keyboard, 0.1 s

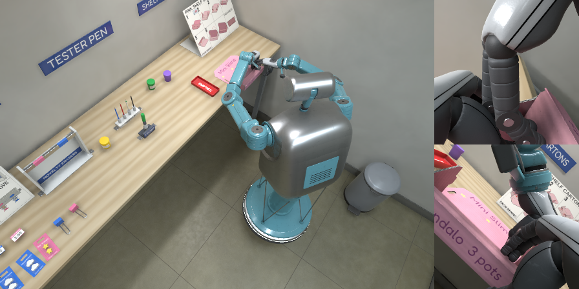R 342 1287 1359, -30 94 18, -80 -35 49, 49, tips 15 17 124, 22 80 125, 4 83 126. L 308 1296 1434, 12 96 25, -43 28 -86, 23, tips 15 -17 125, 21 -55 125, 3 -54 129. Base. Camera 2143, 5 84 53, 100 -5 0

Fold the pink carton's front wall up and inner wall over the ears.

R> x16 index 0 -1 0 middle 0 -1 -1 L> z5
